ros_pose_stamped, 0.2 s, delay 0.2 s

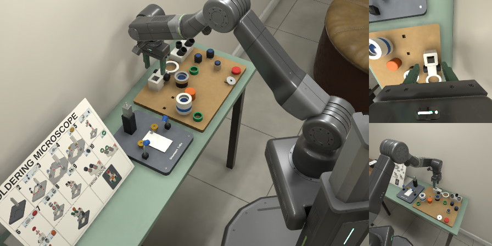R 530 464 98, -1 0 -100, 62 78 0, 58. Base. Camera -687 505 1236, 63 -8 -77, -13 -99 -1
pose: {position: {x: 0.5295, y: 0.4645, z: 0.0977}, orientation: {x: -0.329, y: -0.944, z: -0.001, w: 0.004}}
gripper: {position: 0.0581}
base: {forward: 0.0000, left: 0.0000, turn_left: 0.000}

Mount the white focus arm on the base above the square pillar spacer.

pose: {position: {x: 0.5312, y: 0.4633, z: 0.0671}, orientation: {x: -0.319, y: -0.948, z: -0.001, w: -0.001}}
base: {forward: -0.0001, left: 0.0000, turn_left: 0.000}
